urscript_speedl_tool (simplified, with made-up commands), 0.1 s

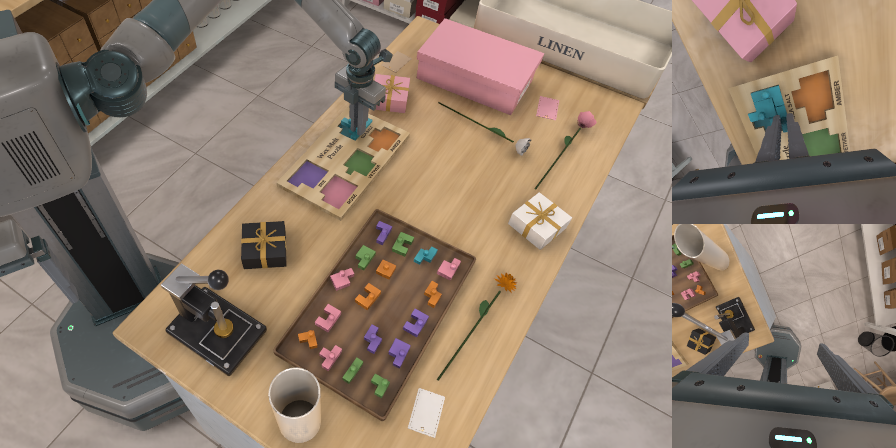R -453 740 363, 0 100 0, -89 0 -45, 128. L 58 1103 1086, 0 100 0, 75 0 -66, 12. Base. Camera 1142, 0 82 57, 100 0 0

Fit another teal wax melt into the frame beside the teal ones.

right: speedl(in_tool([0.000, 0.000, 0.000, 0.00, 0.00, 0.00]), a=5)
right: rq_move(0)
left: speedl(in_tool([-0.002, 0.000, 0.004, 0.00, 0.00, 0.00]), a=5)
left: rq_move(241)
set_base([0.000, 0.000, 0.00])
